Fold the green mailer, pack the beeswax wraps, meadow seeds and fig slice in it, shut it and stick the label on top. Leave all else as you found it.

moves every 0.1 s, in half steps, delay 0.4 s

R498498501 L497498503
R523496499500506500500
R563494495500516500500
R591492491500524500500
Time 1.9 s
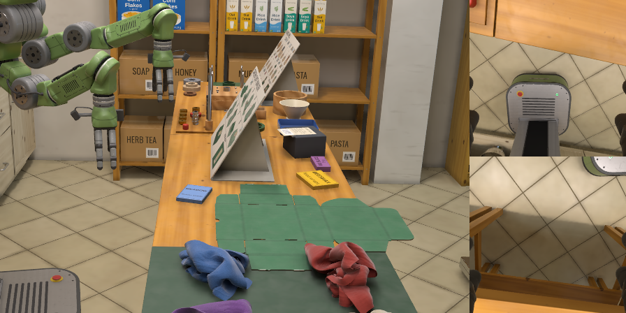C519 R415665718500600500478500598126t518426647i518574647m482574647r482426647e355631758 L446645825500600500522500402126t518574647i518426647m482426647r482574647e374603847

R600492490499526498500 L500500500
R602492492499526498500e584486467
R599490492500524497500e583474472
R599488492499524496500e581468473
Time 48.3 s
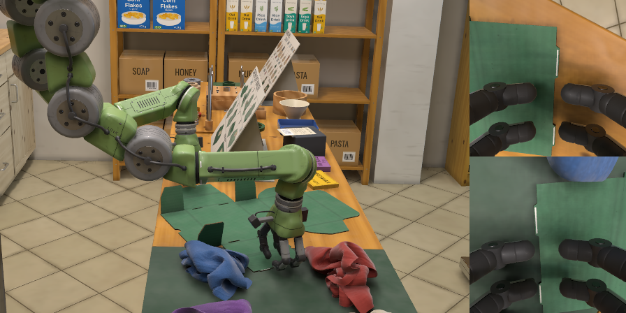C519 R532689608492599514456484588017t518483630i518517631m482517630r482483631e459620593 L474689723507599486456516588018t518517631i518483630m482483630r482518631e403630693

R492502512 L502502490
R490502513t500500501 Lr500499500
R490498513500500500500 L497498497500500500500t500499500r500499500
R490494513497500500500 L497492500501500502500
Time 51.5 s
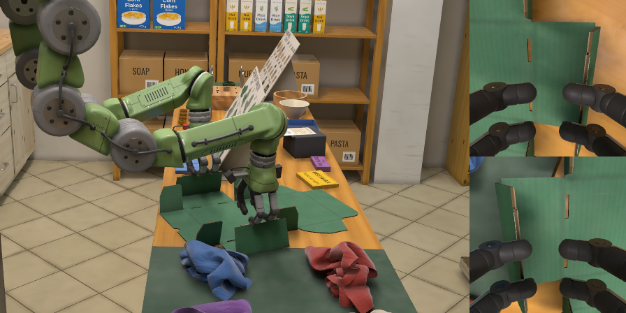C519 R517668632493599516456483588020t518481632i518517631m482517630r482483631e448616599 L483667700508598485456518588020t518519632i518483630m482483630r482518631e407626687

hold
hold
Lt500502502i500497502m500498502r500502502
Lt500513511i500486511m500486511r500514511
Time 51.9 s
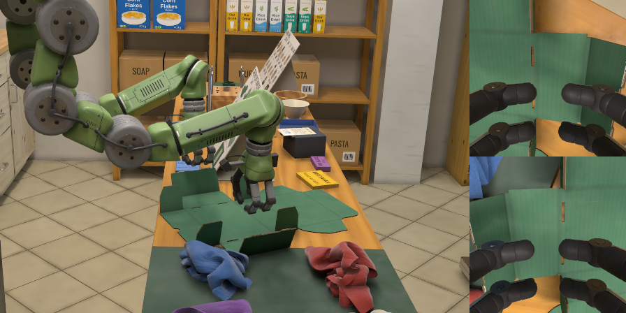C519 R516664631493599515456483588018t518482631i518517631m482517630r482483631e448615599 L482663699508598484456517588019t518518631i518483630m482483630r482517631e407625687

Lt500533517i500465517m500466517r500534517
Lt500545513i500456514m500457514r500543513
Lt500538504i500462505m500463505r500537505
Lt500524499i500475499m500475499r500526499
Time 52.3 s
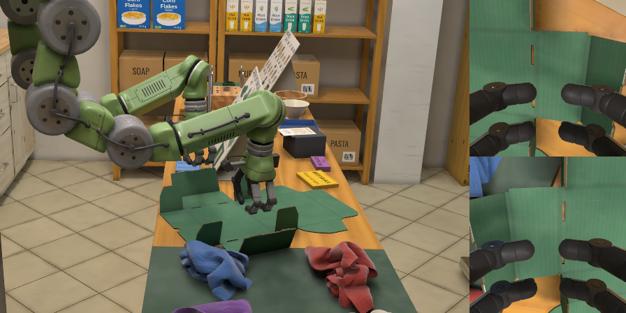C519 R516664631493599515456483588018t518482631i518517631m482517630r482483631e448615598 L482664699508598484456517588019t518518631i518483631m482482631r482518631e407625687

R497498500 L497498500m500487498
hold
hold
Rt500498502i500503502m500502503r500498502
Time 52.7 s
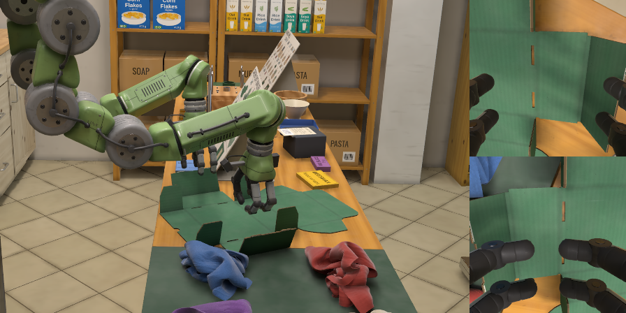C519 R516664631493599515456483588018t518482631i518517631m482517630r482483631e448615599 L482664699508598484456517588109t518563648i518438649m482439649r482561648e407625687

Rt500487510i500514511m500514511r500486511
Rt500467516i500535517m500534517r500466517
Rt500455513i500544513m500543513r500457513
Rt500462505i500538505m500538505r500462505
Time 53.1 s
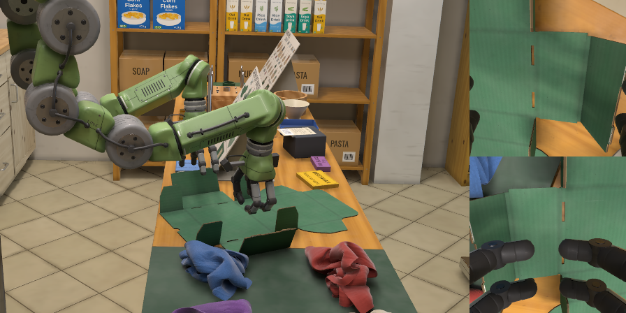C519 R516664631493599515456483588018t518482631i518517631m482517630r482483631e448615598 L482663699508598484456517588126t518574647i518426647m482426647r482574647e407625687

Rt500476499i500525499m500526499r500474499
Rt500489498m500513498
hold
hold
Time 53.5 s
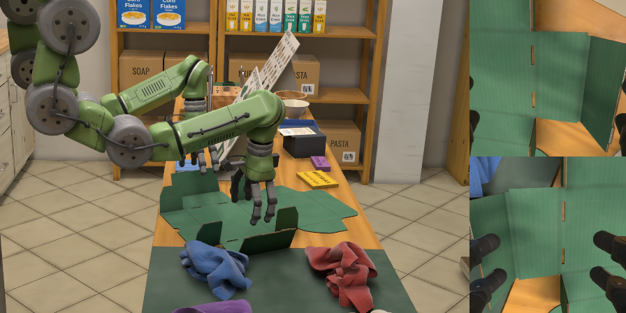C519 R516664631493599515456483588097t519443649i518556649m482555648r482445648e448615599 L482663699508598484456517588126t518574647i518426647m482426647r482575647e407625687

R498500507t500510500i500495500m500495500r500506500 L485500491504498492500t500495500i500506500m500505500r500494500
R499500514t500514500i500489500m500489500r500512500 L473502483506496485500t500489500i500511500m500511500r500488500
R498500517i500489500m500488500r500511500 L468502480506496482500t500489500i500511500m500511500r500489500
R498500517t500507499i500490499m500489499r500511499 L468502480507496484500t500491499i500510499m500511499r500490499
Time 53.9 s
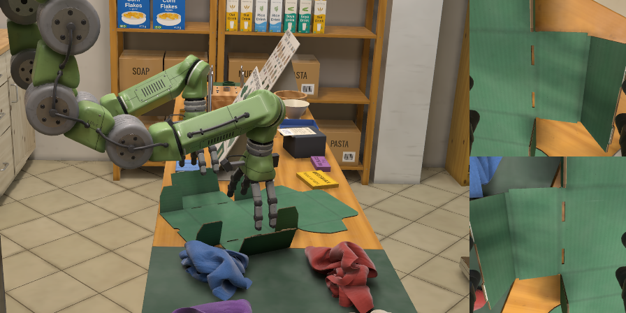C519 R516664631493599515456483588126t519426647i518574647m482574647r482426647e448615598 L482663699508598484456517588126t518574647i518426647m482426647r482575647e407625687

R498502517t500505500i500490499m500489500r500511500 L471502480509496482500t500494499i500510499m500511499r500490499
R501502517t500505500i500490499m500488500r500511500 L472504479506496482500t500495500i500510500m500511500r500489500
R500504516499498498500t500505500i500489500m500488500r500512500 L472504479506496482500t500494500i500512500m500513500r500488500
R499504514t500506500i500488500m500488500r500511500 L470504478507496484500t500493500i500512500m500513500r500488500
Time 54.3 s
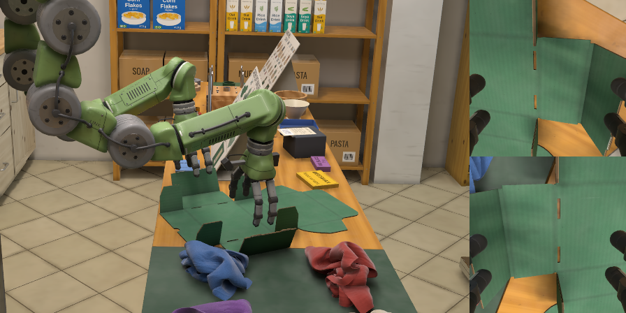C519 R516664634493599515456483588106t519440647i518562647m482562647r482438647e448615599 L477664696518598489456518588109t518562647i518438647m482438647r482562647e398629684

R498506510500500500500t500507500i500487500m500488500r500512500 L470502478509496482500t500492500i500512500m500512500r500488500
R499508506t500508500i500488500m500488500r500512500 L469502481508496481500t500492500i500512500m500512500r500488500
R498510504t500509500i500488500m500488500r500512500 L471502480506498482500t500491500i500512500m500512500r500488500
R498510504t500509500i500490500m500495500r500510500 L471504480506498482500t500491500i500512500m500511500r500488500
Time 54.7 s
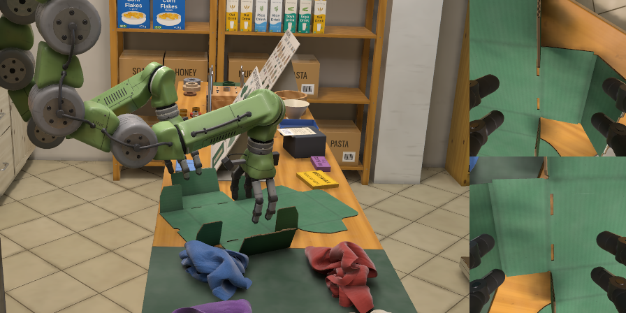C519 R516665638493599514455484588083t518447646i518547647m482546647r482454647e450615601 L471665691532595495456519588084t518553647i518453647m482455646r482547647e381634679

R498510504t500509500i500495500m500495500r500505500 L471504480506496482500t500491500i500505500m500505500r500495500
R498510504t500511500i500496500m500496500r500503500 L471504480508496481500t500489500i500505500m500504500r500495500
R497510503t500503500i500494499m500493499r500506499 L472504479508496481500t500488500m500502500
R497510503t500513497i500478494m500478494r500522494 L472506479506496482500t500493499i500514497m500513497r500486497
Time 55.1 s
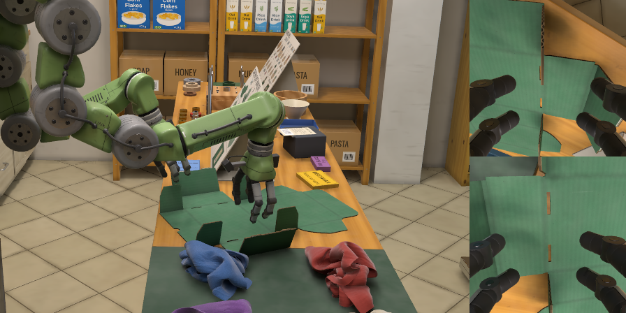C519 R516667639492599515456484588058t518458647i518533647m482533647r482467647e450616602 L466665688543590501456520588059t518542647i518467647m482469647r482532647e367634676

R498510501499500498500t500504500i500500501m500500501r500501500 L475510482507496484500t500499500i500501500m500501500r500499500
R498510501t500509499i500493499m500493499r500507499 L478512482507496484500t500499500
R498510501t500498501i500511502m500511502r500489502 L486512486506496485500
R498510501t500498501i500507501m500507501r500492501 L491514489504498486500t500498500
